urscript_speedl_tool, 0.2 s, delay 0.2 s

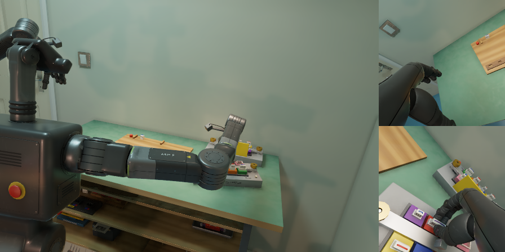R 190 515 1036, -1 100 -3, -2 3 100, 3, tips 15 37 124, 24 55 126, 6 55 125, -10 43 56, -22 42 51. L -530 237 1028, 0 100 0, -14 0 -99, 96, tips 15 12 123, 21 -106 124, 4 -106 125, -13 -107 122, -28 -104 102. Base. Camera 598, 3 34 94, 100 -9 0

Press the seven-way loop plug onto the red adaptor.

speedl(in_tool([0.001, 0.000, -0.002, 0.00, 0.00, 0.00]), a=5) # right
rq_move(233) # right
set_thumb([-0.003, -0.015, -0.001]) # right
set_index([0.001, 0.012, -0.001]) # right
set_middle([0.000, 0.010, -0.001]) # right
set_ring([0.000, 0.000, 0.000]) # right
set_little([0.000, 0.000, 0.000]) # right
speedl(in_tool([0.000, 0.000, 0.000, 0.00, 0.00, 0.00]), a=5) # left
rq_move(0) # left
set_thumb([0.000, 0.000, 0.000]) # left
set_index([0.000, 0.000, 0.000]) # left
set_middle([0.000, 0.000, 0.000]) # left
set_ring([0.000, 0.000, 0.000]) # left
set_little([0.000, 0.000, 0.000]) # left
set_base([0.000, 0.000, 0.00])
